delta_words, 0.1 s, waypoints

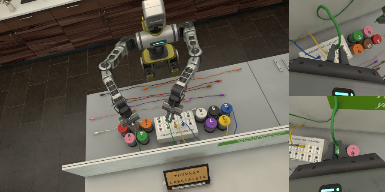R -239 1103 392, 27 82 -51, -89 2 -45, 12. L -39 1106 448, -30 83 -47, -88 -5 48, 12. Base. Camera 1351, -15 86 49, 99 17 0

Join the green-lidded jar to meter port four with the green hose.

R right 6 down 68 away 8 tipaway 1 close 12 L left 8 down 69 away 8 tipnear 5 cw 1 close 12 B500500500
